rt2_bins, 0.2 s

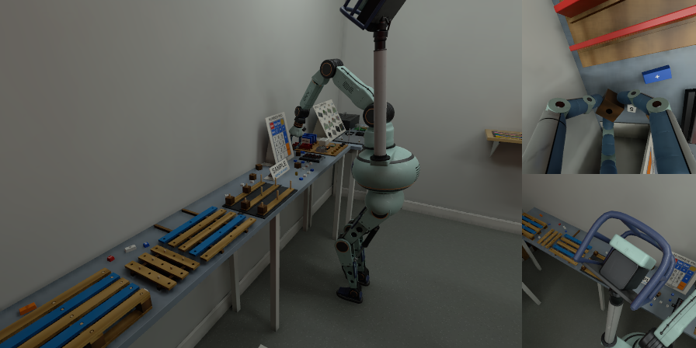R 552 -164 846, 28 -1 -96, -70 68 -22, 27, tips 0 -19 144, 20 10 146, -20 10 146. Base. Camera -328 1642 1433, 49 -79 -37, -85 -53 -2

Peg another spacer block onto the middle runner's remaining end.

0 122 124 134 130 130 119 233 128 127 128 127 129 128 128 128 128 128 128 128
